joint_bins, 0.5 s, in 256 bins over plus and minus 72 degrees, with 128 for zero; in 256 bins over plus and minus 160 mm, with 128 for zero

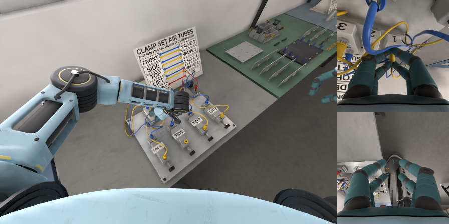R joints 104 75 -98 66 -83 102 -43, 442 -546 287, -8 12 -99, -83 -56 0, 25, tips 19 -20 131, 19 21 131, -19 20 131, -19 -21 131. L joints 81 6 -112 87 -118 96 -127, 462 75 99, 29 50 -82, -84 54 3, 0, tips 19 3 132, 19 -8 133, -19 -9 132, -19 5 131. Torso joints 805. Base. Head 2 57. Camera 118 -1 652, 54 2 -84, 3 -100 0

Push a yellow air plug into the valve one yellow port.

128 129 128 130 128 128 128 56 128 128 128 128 128 128 128 128 128 128 128 128 129 129 129 131 129 129 129 37 128 145 130 128 110 131 128 111 131 128 147 131 128 128 128 128 128 128
